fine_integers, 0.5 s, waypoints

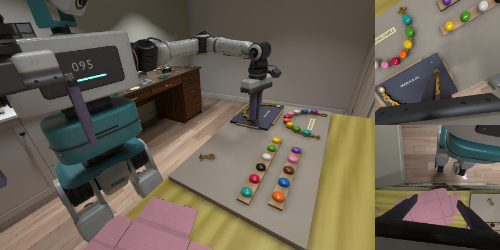R 305 -139 1053, 0 0 -100, 0 100 0, 128. L 351 526 874, 0 0 -100, -22 -98 0, 10. Base. Camera 666 -126 1221, -67 58 -47, 69 71 -10
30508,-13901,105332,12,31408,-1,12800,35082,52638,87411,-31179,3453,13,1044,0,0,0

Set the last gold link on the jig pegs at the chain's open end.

30511,-13900,105330,14,31409,-1,12800,35064,52629,86607,-31177,3447,7,44,5,-4,-5
